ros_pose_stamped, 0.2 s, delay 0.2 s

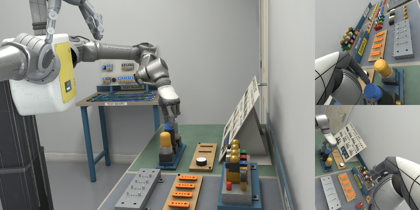R 264 -422 522, 0 0 -100, 94 34 0, 104, tips 9 -10 133, 25 112 135, 7 113 135, -11 113 131. L 504 -18 151, 2 0 -100, -37 93 -1, 20, tips 14 -24 134, 17 -73 135, 7 -47 71, -11 -44 63. Base. Camera 464 -1282 535, 0 97 -24, 100 -2 -8
right_pose: {position: {x: 0.2642, y: -0.4224, z: 0.5218}, orientation: {x: -0.573, y: -0.819, z: 0.000, w: 0.001}}
right_gripper: {position: 0.1037}
right_thumb: {thumb_x: 0.0088, thumb_y: -0.0100, thumb_z: 0.1331}
right_index: {index_x: 0.0249, index_y: 0.1123, index_z: 0.1349}
right_middle: {middle_x: 0.0065, middle_y: 0.1127, middle_z: 0.1353}
right_ring: {ring_x: -0.0114, ring_y: 0.1131, ring_z: 0.1313}
left_pose: {position: {x: 0.5038, y: -0.0176, z: 0.1507}, orientation: {x: -0.186, y: 0.982, z: -0.001, w: 0.009}}
left_gripper: {position: 0.0200}
left_thumb: {thumb_x: 0.0143, thumb_y: -0.0243, thumb_z: 0.1338}
left_index: {index_x: 0.0167, index_y: -0.0735, index_z: 0.1353}
left_middle: {middle_x: 0.0070, middle_y: -0.0474, middle_z: 0.0712}
left_ring: {ring_x: -0.0106, ring_y: -0.0444, ring_z: 0.0631}
base: {forward: 0.0000, left: 0.0000, turn_left: 0.000}

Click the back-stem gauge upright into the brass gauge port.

right_pose: {position: {x: 0.2640, y: -0.4223, z: 0.5219}, orientation: {x: -0.573, y: -0.819, z: 0.000, w: 0.001}}
right_thumb: {thumb_x: 0.0088, thumb_y: -0.0099, thumb_z: 0.1331}
right_index: {index_x: 0.0249, index_y: 0.1122, index_z: 0.1349}
right_ring: {ring_x: -0.0114, ring_y: 0.1131, ring_z: 0.1314}
left_pose: {position: {x: 0.5047, y: -0.0200, z: 0.1665}, orientation: {x: -0.192, y: 0.981, z: -0.001, w: 0.008}}
left_gripper: {position: 0.0321}
left_thumb: {thumb_x: 0.0132, thumb_y: -0.0166, thumb_z: 0.1338}
left_index: {index_x: 0.0167, index_y: -0.0828, index_z: 0.1353}
left_middle: {middle_x: 0.0070, middle_y: -0.0473, middle_z: 0.0793}
left_ring: {ring_x: -0.0106, ring_y: -0.0432, ring_z: 0.0696}
base: {forward: 0.0000, left: 0.0001, turn_left: 0.000}
